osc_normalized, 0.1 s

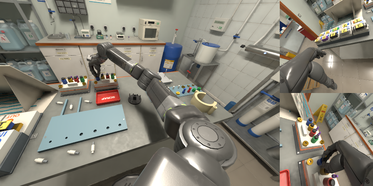R 706 -312 107, 4 1 -100, 97 25 4, 9, tips 13 33 124, 25 56 125, 6 58 125, -10 43 56, -22 41 51. L 261 523 329, -1 0 -100, -100 0 1, 96, tips 15 12 123, 21 -106 124, 4 -106 125, -13 -107 122, -28 -104 102. Base. Head -48 38. Camera 101 -63 473, 46 -59 -66, -74 -67 8

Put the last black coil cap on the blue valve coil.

[0.000, 0.000, 0.000, 0.000, 0.000, 0.000, 0.79, -0.003, -0.021, 0.004, 0.003, 0.014, 0.003, 0.000, 0.009, 0.003, 0.000, 0.000, 0.000, 0.000, 0.000, 0.000, 0.000, 0.000, 0.000, 0.000, 0.000, 0.000, -1.00, 0.000, 0.000, 0.000, 0.000, 0.000, 0.000, 0.000, 0.000, 0.000, 0.000, 0.000, 0.000, 0.000, 0.000, 0.000, 0.000, 0.000, 0.000, 0.000, 0.000]
